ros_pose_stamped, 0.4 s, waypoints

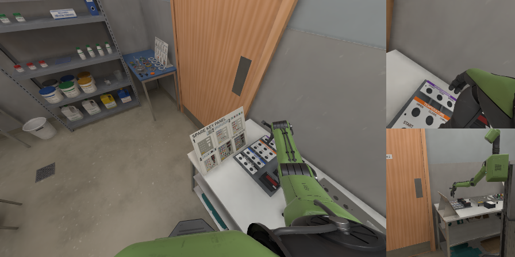R 554 -570 133, -1 -1 -100, 44 -90 1, 80, tips 15 -1 125, 24 94 125, 6 94 125, -10 40 66. Base. Camera 126 -8 812, 64 -7 -76, -10 -99 0
pose: {position: {x: 0.5538, y: -0.5703, z: 0.1328}, orientation: {x: 0.974, y: 0.227, z: -0.006, w: 0.005}}
gripper: {position: 0.0798}
thumb: {thumb_x: 0.0153, thumb_y: -0.0005, thumb_z: 0.1246}
index: {index_x: 0.0238, index_y: 0.0943, index_z: 0.1254}
middle: {middle_x: 0.0062, middle_y: 0.0943, middle_z: 0.1251}
ring: {ring_x: -0.0102, ring_y: 0.0405, ring_z: 0.0660}
base: {forward: 0.0000, left: 0.0000, turn_left: 0.000}

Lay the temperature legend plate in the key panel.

pose: {position: {x: 0.5527, y: -0.5681, z: 0.0599}, orientation: {x: 0.974, y: 0.227, z: -0.006, w: 0.005}}
thumb: {thumb_x: 0.0153, thumb_y: -0.0004, thumb_z: 0.1246}
index: {index_x: 0.0238, index_y: 0.0945, index_z: 0.1254}
middle: {middle_x: 0.0061, middle_y: 0.0945, middle_z: 0.1251}
ring: {ring_x: -0.0102, ring_y: 0.0405, ring_z: 0.0661}
